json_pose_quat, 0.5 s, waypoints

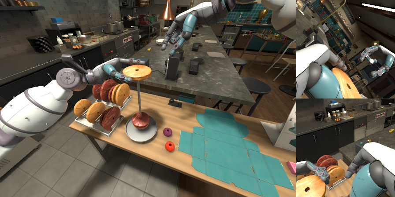R 666 -28 501, -24 52 -82, 90 43 0, 30, tips 21 23 153, 22 93 155, 9 54 93. L 609 102 426, -25 -97 -3, -97 25 -8, 105, tips 23 5 153, 30 -119 157, 5 -121 155. Base. Head 6 41. Camera 222 8 623, 75 8 -66, 10 -99 0
{"right": {"position": [0.666, -0.028, 0.501], "rotation": [0.253, -0.510, -0.806, -0.161], "gripper": 0.030, "thumb": [0.021, 0.023, 0.153], "index": [0.022, 0.093, 0.155], "middle": [0.009, 0.054, 0.093]}, "left": {"position": [0.609, 0.102, 0.426], "rotation": [0.535, 0.418, -0.582, 0.449], "gripper": 0.105, "thumb": [0.023, 0.005, 0.153], "index": [0.030, -0.119, 0.157], "middle": [0.005, -0.121, 0.155]}, "base": [0.000, 0.000, 0.000], "head": [0.101, 0.720]}

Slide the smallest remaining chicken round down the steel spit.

{"right": {"gripper": 0.031}, "left": {"position": [0.609, 0.101, 0.407], "rotation": [0.535, 0.418, -0.582, 0.447], "gripper": 0.091, "thumb": [0.023, 0.004, 0.153], "index": [0.029, -0.118, 0.157], "middle": [0.006, -0.121, 0.155]}, "head": [0.103, 0.720]}
